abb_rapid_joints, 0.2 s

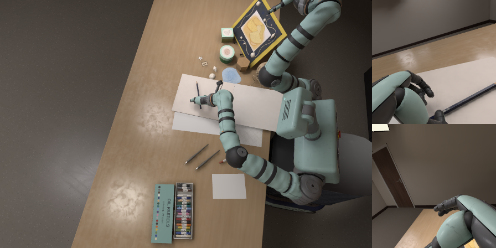R joints 157 15 33 92 -20 -148 91, 458 -352 1274, 89 5 -46, 5 -100 -2, 81, tips 13 -10 103, 18 89 104, 3 90 105. L joints 134 22 -90 73 -139 80 -83, 680 -161 788, 15 -42 -89, -94 -34 0, 16, tips 14 -19 90, 14 -59 90, 5 -37 57. Torso joints 20. Camera 592 469 1971, 10 -38 -92, -98 -20 -3
T_ROB_R: MoveAbsJ [156.8,14.9,33.2,92.3,-19.7,-148.0,91.4], vmax, fine, tool0;
T_ROB_R: g_MoveTo 80.6;
T_ROB_R: Set_thumb [12.6,-10.3,103.3];
T_ROB_R: Set_index [17.8,89.0,104.3];
T_ROB_R: Set_middle [3.4,89.6,105.3];
T_ROB_L: MoveAbsJ [134.1,21.8,-89.6,73.5,-139.1,80.3,-83.3], vmax, fine, tool0;
T_ROB_L: g_MoveTo 15.8;
T_ROB_L: Set_thumb [14.1,-19.3,89.5];
T_ROB_L: Set_index [14.4,-58.6,90.0];
T_ROB_L: Set_middle [4.9,-36.8,56.9];
Set_torso [20.5];

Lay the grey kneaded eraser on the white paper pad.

T_ROB_L: MoveAbsJ [136.3,25.3,-87.0,76.4,-137.2,82.1,-86.7], vmax, fine, tool0;
T_ROB_L: g_MoveTo 18.5;
T_ROB_L: Set_thumb [13.1,-16.3,90.5];
T_ROB_L: Set_index [13.4,-61.6,91.0];
T_ROB_L: Set_middle [4.9,-36.8,59.9];
